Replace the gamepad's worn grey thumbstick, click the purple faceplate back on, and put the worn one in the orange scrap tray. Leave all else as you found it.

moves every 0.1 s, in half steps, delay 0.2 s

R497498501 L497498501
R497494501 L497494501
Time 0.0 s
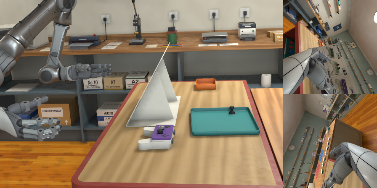C515 R432579516591488540541537417104t509490633i525612635m507613635r489613631e336641478 L447586686579485440438480424104t509510633i525388635m506387635r489387631e411512707

R498484499e500488500 L498484499e501486498
R498472499e497474501 L498472499e502474501
R497460501e499460502 L497458501e502462501
R497450501e504452498 L497448501e499450494
R496442499e509448497 L497442498e496442488
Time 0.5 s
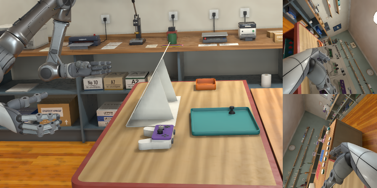C515 R432575516591488540541537417104t509490633i525612635m507613635r489613631e336638478 L448582686579485440438480424104t509510633i525388635m506387635r489387631e411509706

R497448498e507452497 L497448498e498448492
R498454499e503456499 L497454501e499456497
R500456500e500458500 L497456501e502460501
R497456501e499458502 L497456501e502458501
R497456501e499458502 L497456501e502458501
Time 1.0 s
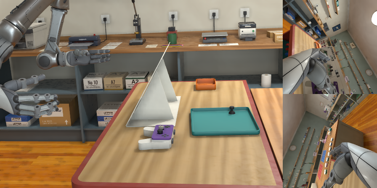C515 R432562516591488540541537417104t509490633i525612635m507613635r489613631e338625478 L447569686579485440438480424104t509510633i525388635m506387635r489387631e410496705

R497456501e500458500 L497454501e501456498
R497456501e499458502 L498456499e502458501
R497456498e499458502 L498456499e502458501
R497456498e499458502 L497456501e502460501
R497458501e499458502 L497456501e502460501
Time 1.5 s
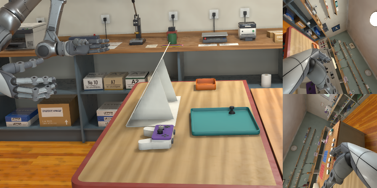C515 R432551516591488540541537417104t509490633i525612635m507613635r489613631e337614478 L448558686579485440438480424104t509510633i525388635m506387635r489387631e410484705

R497464501e492464504 L497464501e504468508
R497476501e489474505 L497476501e505480511
hold
R497496501
hold
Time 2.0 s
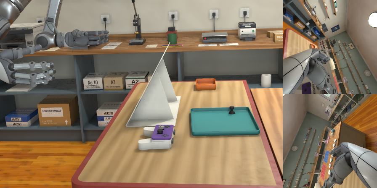C515 R432542516591488540541537417104t509490633i525612635m507613635r489613631e336604478 L447549686579485440438480424104t509510633i525388635m506387635r489387631e411476707

hold
hold
L516496494501500503500e488486497
L541496486502500504500e476476500
L564494480503500507500e475468490
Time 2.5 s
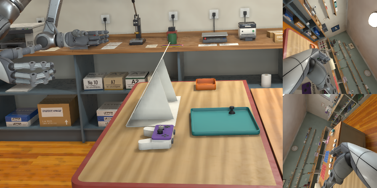C515 R432542516591488540541537417104t509490633i525612635m507613635r489613631e336604478 L448549686579485440438480424104t509510633i525388635m506387635r489387631e411475707

L578496478503500509500e491464470
L586494476504500512500e503464449
L588496473505498513500e508466442
L588494473505498513500e523468416
L587494474505498513500e548470354
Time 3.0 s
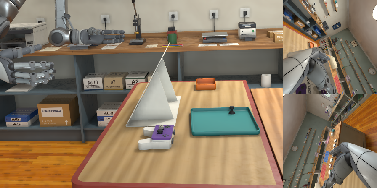C515 R432542516591488539541537417104t509490633i525612635m507613635r489613631e336604478 L467549681579492439439477424104t509510633i525388635m506387635r489387631e408469702

L584494475504498512500e559480320
L578496473505498511500e546496336
L559494480503498509500e528504376
L538496490e519508411
L517496497501498503500e513508448
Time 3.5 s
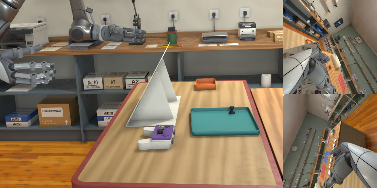C515 R432543516591488539541538417104t509490633i525612635m507613635r489613631e336604478 L489549674579503439442475423104t509510633i525388635m506387635r489387631e418463670

Le506504477
hold
hold
hold
hold
L496498502
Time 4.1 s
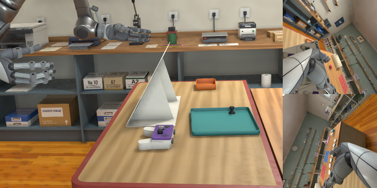C515 R432542516591488540541537417104t509490633i525612635m507613635r489613631e336604478 L493549673580504440443474422104t509510633i525388635m506387635r489387631e420464658

hold
hold
hold
Le510510468
Le522530414
Le532552374
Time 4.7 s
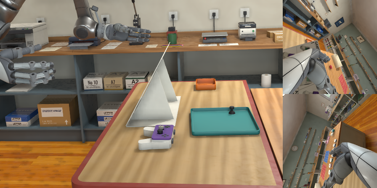C515 R432542516591488540541537417104t509490633i525612635m507613635r489613631e336604478 L493549674580504440443474422104t509510633i525388635m506387635r489387631e420464658

Le533570365
Le531584371
L496498502e527596381
Le522608389
Le517618400
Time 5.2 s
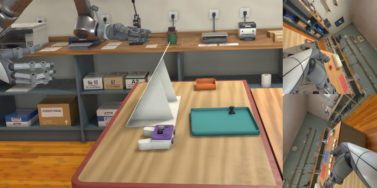C515 R432542516591488539541538417104t509490633i525612635m507613635r489613631e336604478 L493549673580505440443474422104t509510633i525388635m506387635r489387631e427478631

L500498500e512624414
Le508628428
Le503630439
Le500636454
Le496640463
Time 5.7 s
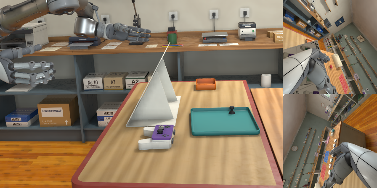C515 R432542516591488539541538417104t509490633i525612635m507613635r489613631e336604478 L493548673580505440443473422104t509510633i525388635m506387635r489387631e431507607

Le492636476
Le489634488
Le486636500
Le483632510
Le483614518
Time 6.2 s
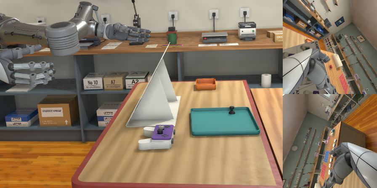C515 R432542516591488540541538417104t509490633i525612635m507613635r489613631e336604478 L493549673580506440443473422104t509510633i525388635m506387635r489387631e429542599

L498500503
hold
Le497510501
hold
hold
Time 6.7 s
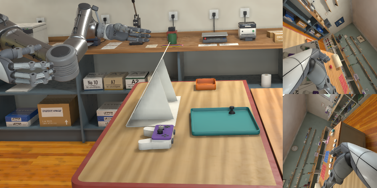C515 R432542516591488540541537417104t509490633i525612635m507613635r489613631e336604478 L493549673580505440443473422104t509510633i525388635m506387635r489387631e427562601

L497498505e495530511
Le487574527
Le479602541
Le475608551
Le474606560
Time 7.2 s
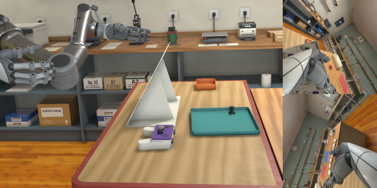C515 R432542516591488540541537417104t509490633i525612635m507613635r489613631e336604478 L493548673580505440443474422104t509510633i525388635m506387635r489387631e425570604

Le470602569
Le468598580
Le467592589
Le466584597
Le463576605
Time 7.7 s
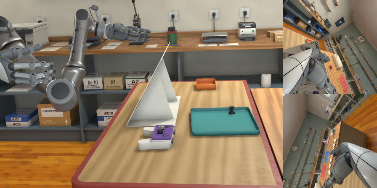C515 R432542516591488540541537417104t509490633i525612635m507613635r489613631e336604478 L493548673580505440444473422104t509510633i525388635m506387635r489387631e419597620

Le463568612
Le462558621
Le460546627
Le464532618
Le477516574
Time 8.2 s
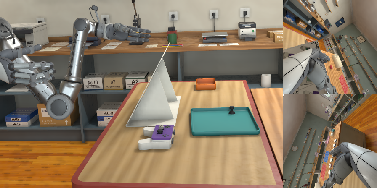C515 R432542516591488540541537417104t509490633i525612635m507613635r489613631e336604478 L493549673580505441444473422104t509510633i525388635m506387635r489387631e410615648

L497498501
hold
hold
hold
B502500503
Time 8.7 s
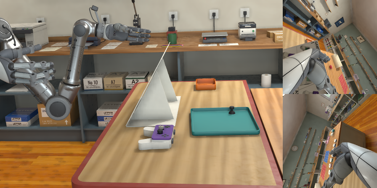C515 R432542516591488540541537417104t509490633i525612635m507613635r489613631e336604478 L493549673580505440443474422104t509510633i525388635m506387635r489387631e405619663

B508501513
B517502527
B526503540
B534505552
B540506563
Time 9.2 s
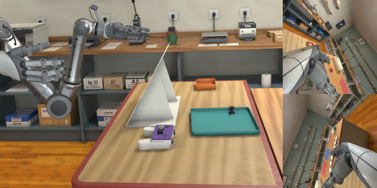C515 R440542521589488544545537419104t509490633i525612635m507613635r489613631e344604479 L493548682583504445447474419104t509510633i525388635m506387635r489387631e406619666

B545507571
B548508575
B549508577
L498500503 B548508576
B545507572
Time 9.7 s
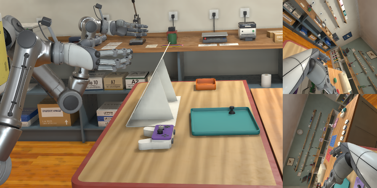C515 R481542552576488564564538433104t509490633i525612635m507613635r489613631e394604487 L494548721594505466468474409104t509510633i525388635m506387635r489387631e412619683

B541506564
B535505555
B528504543
B519502530
B509501515
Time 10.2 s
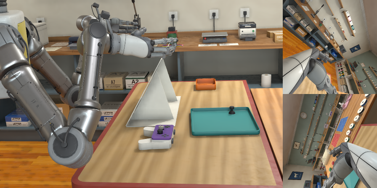C515 R512542591558488580577537449104t509490633i525612635m507613635r489613631e444604508 L484549757599505489491474404104t509510633i525388635m506387635r489387631e413620703

hold
hold
hold
hold
hold
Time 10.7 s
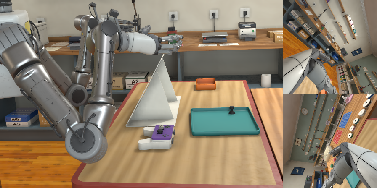C515 R515542598555488583580537452104t509490633i525612635m507613635r489613631e455604514 L481548763600504493494474404104t509510633i525388635m506387635r489387631e413620707

hold
hold
hold
Li499500500m500503500
Li497500500m499521497r499514501
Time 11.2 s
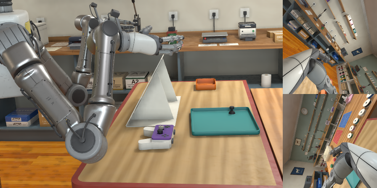C515 R515542598555488583579537452104t509490633i525612635m507613635r489613631e455604514 L482549763600504493494474404104t509510633i525388635m506387635r489387631e413619707

Li494500500m499551481r499542493
Li493500500m500557455r500564464
Lm501538452r501549446
Lm501513468r502523456
Lr501504480
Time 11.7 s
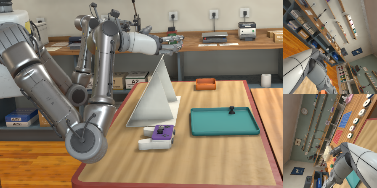C515 R516542598555488582579537452104t509490633i525612635m507613635r489613631e455604514 L482549763600505493494474404076t509510633i518388634m506448601r488447608e413619707

Lr501501493
Lr500499495
Ri499500500m500497500 Lr500499496
Ri497500500m499479497r499486501
Ri494500500m499449481r499458493
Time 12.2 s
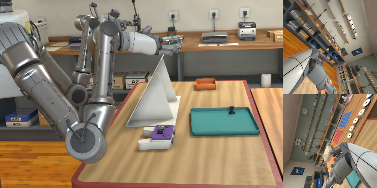C515 R515542598555488582579537452104t509490633i525612635m507613635r489613631e455604514 L482549763600505493494474404073t509510633i517389635m506453581r489457573e413619707

Ri493500499m500442455r500436464
Rm501462452r501451446
Rm501488468r502478456
Rm501499489r501496480
Rm500500497r501499493
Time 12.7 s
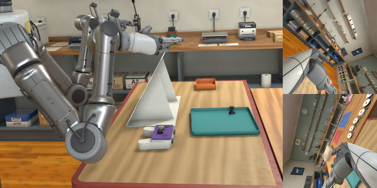C515 R515542598555488582579537452074t509490633i517612634m506547587r488544586e455604514 L482549763600505493494474404073t509510633i517389635m506453581r489456571e413619707

Rr500500495
hold
R497504498498498499500t501505501i500492502m500500499 L503498492502504501500t501495501i500503501
R493516493493496500500t501508501i499488502 L513498470508510506500t501492501i499506501
R487528487488494499500t502510500i500487501 L523496448514518507500t502490500i500509500
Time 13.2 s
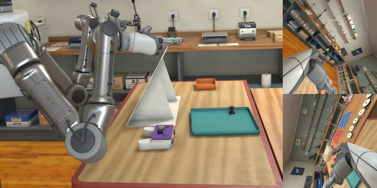C515 R515542598555488583580537452073t509490633i517612634m506547581r489543572e455604514 L482549763600505493494474404072t509510633i517389635m506453581r489456571e413619707

R482540480484492499500t502510500i500489500 L533494430518524510500t502491500i500510500
R480548477479488498500t502510500i500490500 L538492422521528512500t500493501i500507501m500500499r500500499
R480552477478486500500t502510500i500490500 L539494420523530513500t500499500i500499500r500501500
R480554477478488500500t502510500i500490500 L538494422523530513500i500498500r500501500
R478554478477488499500t502510500i500490500 L538496422521530512500t500485500i500514500m500500498r500500499e505488518
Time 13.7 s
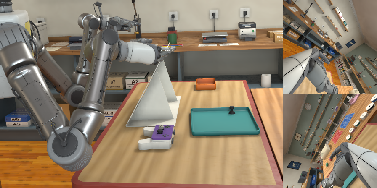C515 R512553594549499587583530454047t511506634i516592636m506547580r489543572e445603503 L490548747596515476478487403052t511496635i516402636m506453580r489456571e413619708

R478554478477486499500t502510500i500489500 L538494419521528512500t502468497i502532498m501500496r500500497e509486518
R479554481478486500500t502509500i500494500 L535494420521528512500t500503499i500495499m500500501r500499500
R480554479478488500500t501508500i500494499 L532494418523530513500t498514499i500485499
R480554479477488499500t501503500i500498499 L530496416523530513500t499504500i499498499r500500502
R478554478477486499500t500504499i501489498m500500499r500500499 L527496414521530512500t501495500i500508499
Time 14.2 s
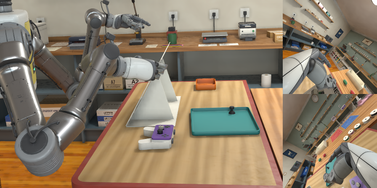C515 R507568588539517591588521458025t514522634i517578636m507547580r489543572e430596488 L500548725585532458455501411036t513484634i517412636m507453579r489457570e416616712

R478554478478486500500t500499500i500501500m500500501 L526494409521530512500t501497500i500503500
R478554478478488500500t500501501i499501501m500500501 L524494400521528512500t499506500i500493500
R479552481477488499500t500507499i500495499m500499500 L521496394521528512500t499509500i500490500
R479552481477488499500t502522495i503479494m500500497r500501497 L517496386521530512500t499508500i500492500
R479552481478488500500t500501500i500501500m500501500r500500501 L512496382521530512500
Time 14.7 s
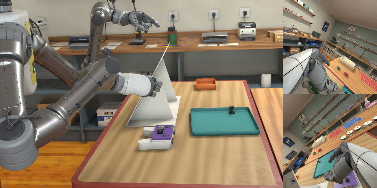C515 R501583583529535589593512465020t514525634i517574635m507547580r489543571e419586477 L507548699568551446433512427042t512489634i516409635m506453580r489457571e424610713

R479554481478486500500m500500501r500500501 L507496382521530512500
R479554481477486499500m500500502 L506496381523530513500
R479554481477488499500i499504501 L506496381523528513500e556454475
R478552483477488499500 L506496381521528512500e556454468
R478550483478488500500t500499500 L504498380520530513500e554448474
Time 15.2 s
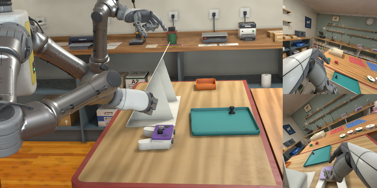C515 R496599577519553583597505475016t515528634i517573635m507547580r489543571e414574470 L509549668546569444415516449051t511495634i516403636m506453580r489457571e437601708

R480546484481488499500 L502500383520530513500e550432500
R483538486484490499500 L501504387521530512500e546416524
R487528491486494500500 L498510395521528512500e543414519
R491516496490496500500 L493516399518526512500e539418507
R494506498 L488526396515524510500e533442479
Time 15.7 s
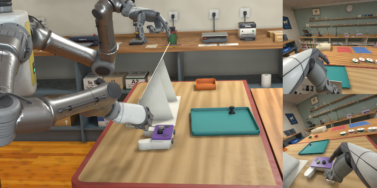C515 R491612572512566574599501484017t515527634i517574635m507547580r489543571e413567467 L510551637523584450404513476051t511495634i516403636m506453580r489457571e450584706

R497500501 L483536392513522509500e529472450
L475548391512520508500e522496435
L470562395512520508500e517492446
L468574404514520507500e516484462
L472584421514520507500e513476480
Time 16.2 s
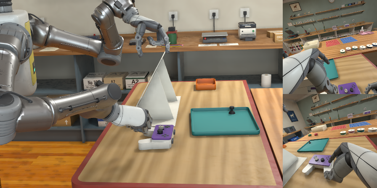C515 R491614572511568572599500485017t515527634i517574635m507547580r489543571e413566467 L505561609506592461400506497051t511495634i516403636m506453580r489457571e459572698

L475594444510514507500e503498492
L481602468504508505500e489530498
L488606492
L493606510e463576516
L497602522498502499500e456578519
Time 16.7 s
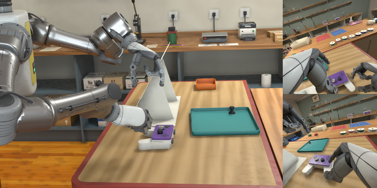C515 R491614572511568572599500485017t515527634i517574635m507547580r489543571e414566467 L499586593497595470400500510051t511495634i516403636m506453580r489457571e461571692

L499590523e459564521
L499568519e470542519
L498544513
L498520506
hold
